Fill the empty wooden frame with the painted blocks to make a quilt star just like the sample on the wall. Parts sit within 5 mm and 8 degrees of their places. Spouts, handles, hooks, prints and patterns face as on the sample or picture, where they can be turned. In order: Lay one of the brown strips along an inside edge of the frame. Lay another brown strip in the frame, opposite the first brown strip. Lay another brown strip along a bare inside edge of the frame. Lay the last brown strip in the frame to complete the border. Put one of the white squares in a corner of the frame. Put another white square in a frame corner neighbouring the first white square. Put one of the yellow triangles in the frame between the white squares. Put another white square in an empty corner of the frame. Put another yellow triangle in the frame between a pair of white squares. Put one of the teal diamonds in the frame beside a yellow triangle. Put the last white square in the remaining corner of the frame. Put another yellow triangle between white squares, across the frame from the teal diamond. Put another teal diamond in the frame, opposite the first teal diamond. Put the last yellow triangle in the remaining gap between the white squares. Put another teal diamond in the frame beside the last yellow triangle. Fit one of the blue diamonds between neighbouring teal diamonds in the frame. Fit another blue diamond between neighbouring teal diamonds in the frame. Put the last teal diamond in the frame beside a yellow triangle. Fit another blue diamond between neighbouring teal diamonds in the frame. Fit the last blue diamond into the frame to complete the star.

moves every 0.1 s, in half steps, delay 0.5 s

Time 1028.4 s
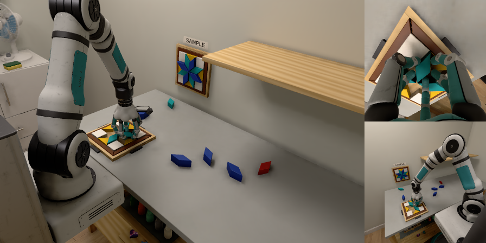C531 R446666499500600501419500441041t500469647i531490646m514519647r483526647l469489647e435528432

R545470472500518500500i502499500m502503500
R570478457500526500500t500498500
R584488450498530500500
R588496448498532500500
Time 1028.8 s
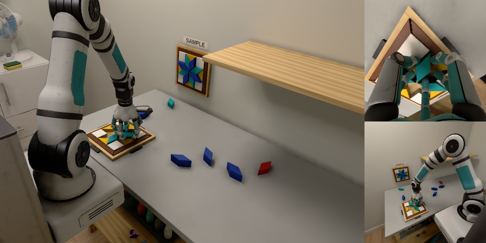C531 R446665499500600501419500441048t500467647i532490647m518525647r481526647l469489646e435527430

R588498448500532498500
R590498448500532498500
R590498446500532498500
R588500446500532498500
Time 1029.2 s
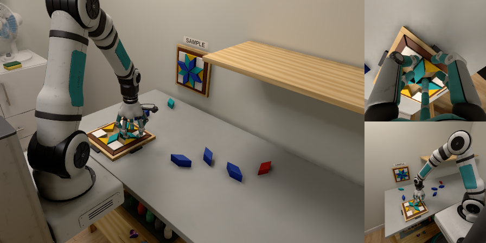C531 R457660493500600501412500453053t500465647i533489647m521528647r480528647l467489646e439524423

R588498448500532498500
R586498450498532500500
R580498453498530500500
R568498459500524498500
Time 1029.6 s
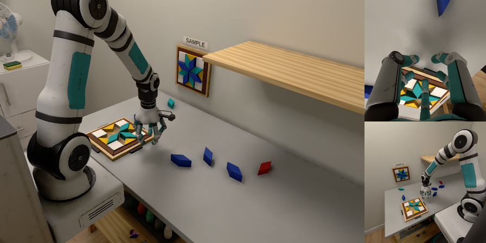C531 R476660482500600500403500475054t500465647i533489647m521528647r480528647l467489646e445523419

R555498466500520498500
R537500476500514498500
R519506487
R506506494500502500500
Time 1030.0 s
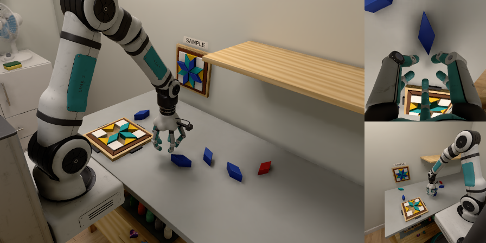C531 R495660472499600500400499499054t500465647i533489647m521528647r480528647l467489646e451524416

hold
hold
hold
hold
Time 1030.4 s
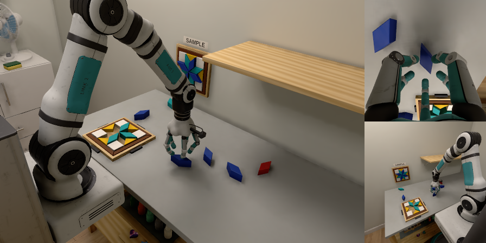C531 R505660466500600500401500512054t500465647i533489647m521528647r480528647l467489646e455525415

hold
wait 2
R502506498
R502516498
R500522498
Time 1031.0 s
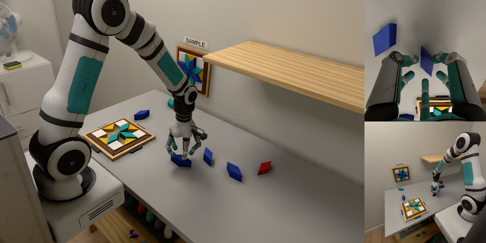C531 R505661465500600500401500512054t500465647i533489647m521528647r480528647l467489646e455525415

R500524498
R500520498
R500512498
hold
R500500498
Rt500502500i498501500m499498500r501498500l501500500
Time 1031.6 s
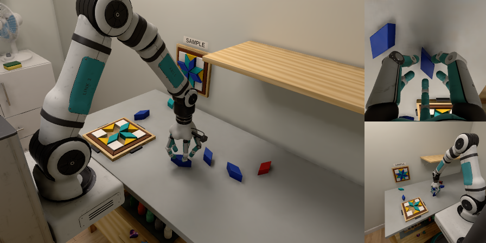C531 R505665465500600500401500512054t500465647i533489647m521528647r480528647l467489646e457527418

Rt500505500i495502500m497496500r503496500l504501500
Rt500505500m497496500r503496500
Rt500505500i495502500m497496500r503496500l504502500
Rt500505500i495502500m497496500r503495500l504502500
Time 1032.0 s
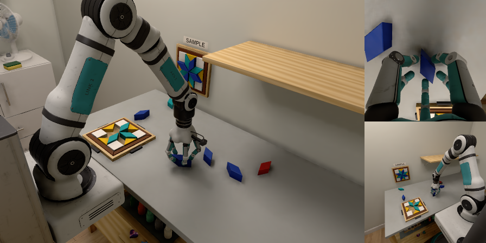C531 R506667465500600500401500512054t500465647i533489647m521528647r480528647l467489646e458527419

Rt500503500i495502500m499499500r501499500l504502500
Rt500500499i500500499l505501500
Rm500500499l505501500
Rl505501500
Rl505502500
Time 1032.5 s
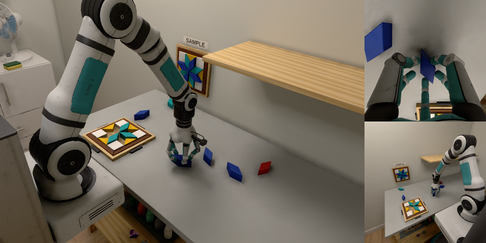C531 R506667466500600500401500512044t500471647i529491647m518525647r482524647l471491646e458527419

Rl505502500
Rl505502500
Rl505502500
Rr502499499l501500500
